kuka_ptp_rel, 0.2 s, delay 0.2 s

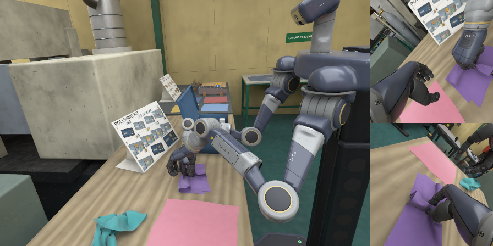R joints -29 43 34 60 16 -97 -88, 519 4 16, 0 1 -100, -5 100 1, 0, tips 15 37 124, 21 51 126, 7 51 125, -13 47 122, -28 49 109. L joints 46 54 -72 103 39 -79 27, 525 148 126, 0 0 -100, -96 27 1, 43, tips 15 -18 124, 21 -76 125, 4 -76 125, -12 -76 121, -28 -77 109. Torso joints 596. Base. Camera 363 849 603, 18 -92 -35, -98 -17 -8

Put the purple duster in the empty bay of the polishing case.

R: PTP_REL {A1 -0.81, A2 0.68, A3 1.50, A4 0.68, A5 -1.20, A6 -0.97, A7 -0.14}
L: PTP_REL {A1 0.05, A2 0.00, A3 0.00, A4 0.15, A5 -0.01, A6 -0.08, A7 0.05}
L: GRIP(42.9)
